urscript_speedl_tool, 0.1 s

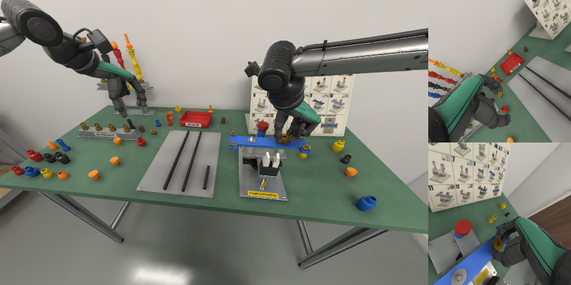R 197 259 318, -1 100 -1, 93 1 36, 21, tips 15 27 124, 24 64 125, 6 62 125, -10 43 56, -22 42 51. L -249 194 395, -1 100 -1, -28 -1 -96, 56, tips 15 -11 125, 24 -82 126, 6 -82 125, -10 -40 66, -22 -39 59. Base. Head 7 31. Camera 409, -1 65 76, 100 2 0

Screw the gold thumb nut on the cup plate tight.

speedl(in_tool([0.000, -0.002, -0.005, -0.01, 0.05, -1.60]), a=5) # right
rq_move(237) # right
set_thumb([-0.010, -0.089, 0.030]) # right
set_index([0.010, 0.040, 0.020]) # right
set_middle([0.000, 0.040, 0.020]) # right
set_ring([0.001, -0.016, 0.002]) # right
set_little([0.000, 0.000, 0.000]) # right
speedl(in_tool([0.000, 0.000, 0.000, 0.00, 0.00, 0.00]), a=5) # left
rq_move(105) # left
set_thumb([0.000, 0.000, 0.000]) # left
set_index([0.000, 0.000, 0.000]) # left
set_middle([0.000, 0.000, 0.000]) # left
set_ring([0.000, 0.000, 0.000]) # left
set_little([0.000, 0.000, 0.000]) # left
set_base([0.000, 0.000, 0.00])
set_head([0.00, 0.00])
